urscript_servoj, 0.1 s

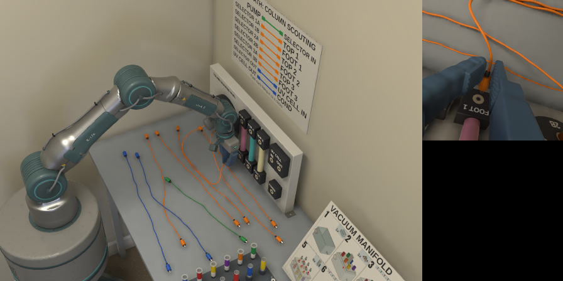R joints 11 48 83 1 44 -7, 676 -128 65, 8 -1 -100, 8 100 0, 11. Torso joints 161. Base. Camera -201 -1169 1451, 44 58 -69, 79 -61 0
servoj([0.1990, 0.8329, 1.4544, 0.0155, 0.7717, -0.1299])
rq_move(224)
set_torso([0.161])
set_base([0.000, 0.000, 0.0000])

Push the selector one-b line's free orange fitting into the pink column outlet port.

servoj([0.1946, 0.8524, 1.4155, 0.0052, 0.7963, -0.1272])
rq_move(240)
